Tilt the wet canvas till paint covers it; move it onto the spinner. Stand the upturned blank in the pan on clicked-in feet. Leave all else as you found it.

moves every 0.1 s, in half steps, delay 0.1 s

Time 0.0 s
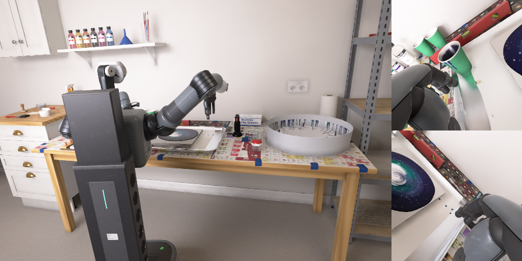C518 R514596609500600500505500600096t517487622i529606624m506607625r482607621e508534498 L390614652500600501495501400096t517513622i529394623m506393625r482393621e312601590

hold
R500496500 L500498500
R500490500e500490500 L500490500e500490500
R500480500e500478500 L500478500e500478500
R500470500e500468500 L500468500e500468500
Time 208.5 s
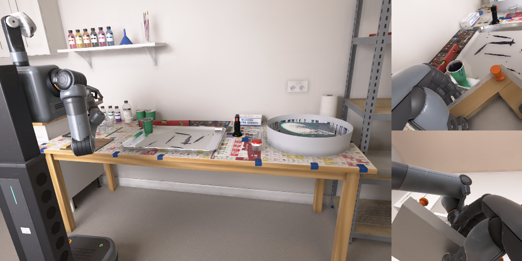C518 R318573637445526579485403521032t517522623i526571624m506570624r485570621e366597512 L323576667515597479418500443027t517469623i526426624m506426624r486457556e242573607

Rt500504500i500496500m500495500r500495500
Rt500504500i500496500m500495500r500494500
Rt500504500i500496500m500495500r500494500
Rt500504500i500496500m500495500r500494500
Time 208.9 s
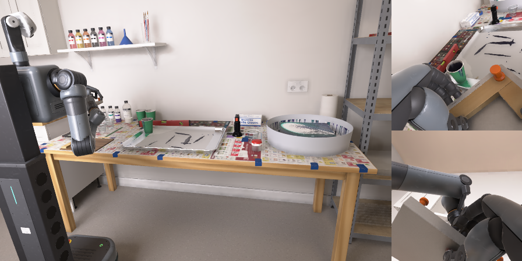C518 R318573637445526579485403521022t517527624i525566625m506564624r486564621e366597512 L323576667515596479418500443027t517469623i526426624m506426624r486457556e242573607

Rt500502500i500496500m500495500r501494500
Rt500499500i500496500m500495500r501494500
Ri500495500m500495500r500499499
Ri500495500m500501500
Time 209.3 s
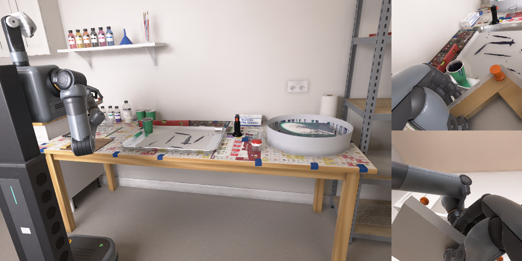C518 R318573637445526579485403521016t517528624i525561625m506558625r486558622e366597511 L323576667515596479418500443027t517469623i526426624m506426624r486457556e242573607

Ri500495500m500502500
Ri500495500r500501500
Rt500505499i500498499m500498499 Lt509453472
Rt502526492i499488495m500492497r500498499
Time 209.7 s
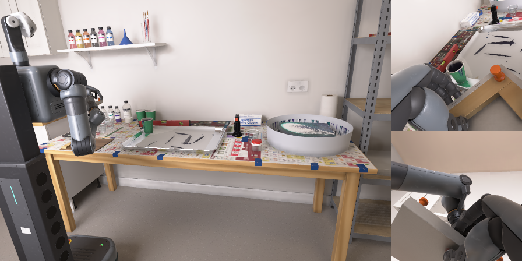C518 R318573637445526579485403521015t517526624i524556625m506559625r486558621e366597512 L323576667515597479418500443027t517469623i526426624m506426624r486457556e242573607

Rt505544479i498478488m500487494r500495498
Rt508551470i498471483m500484492r501493497
Rt508549470
Rt509549470i498470482m500483491
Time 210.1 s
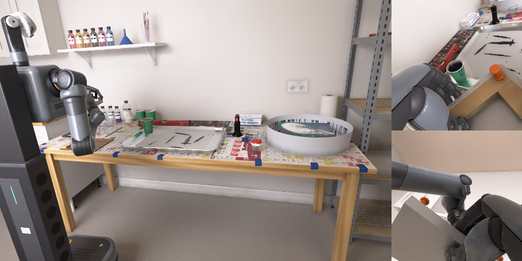C518 R318573637445526579485403521009t516531623i524556624m506557624r486558620e366597512 L323576667515596479418500443027t517469623i526426624m506427624r486457556e242573607

hold
hold
B501500498
B507500490
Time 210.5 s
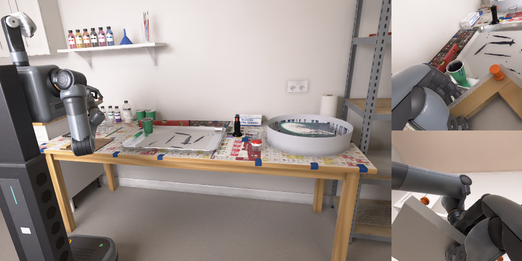C518 R318573637445526579485403521009t516531623i524556624m506557624r486558620e366597512 L323576667515596479418500443027t517469623i526426624m506426624r486457556e242573607

B517500476
R505502504 L503502503 B527499460
B535498447
L509504505499502502500 B543498439
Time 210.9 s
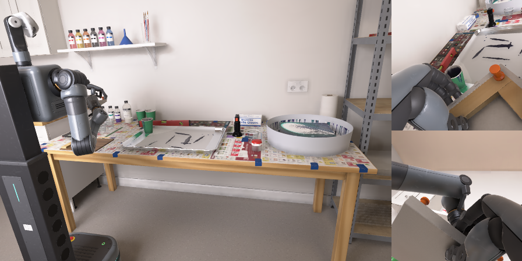C518 R326573641450526583486403522009t516531623i524556624m506557624r486558620e367597514 L333576671514597478414501448027t517469623i526426624m506426624r486457556e249573617

B549497433
B550497429
R501500498 B550496427
B549496430
